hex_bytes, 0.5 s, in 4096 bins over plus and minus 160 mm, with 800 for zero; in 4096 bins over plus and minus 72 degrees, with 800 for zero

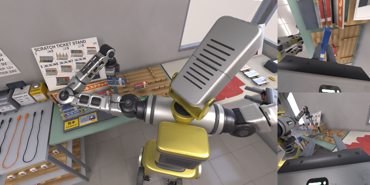R 559 557 474, -87 0 48, 48 0 87, 60. L -171 578 631, 0 99 12, 6 -12 99, 17. Base. Camera 852, -2 75 66, 100 3 0

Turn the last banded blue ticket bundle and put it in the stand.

7F78007F9800800800736DFB6E77E07D181A71FFFE800800800
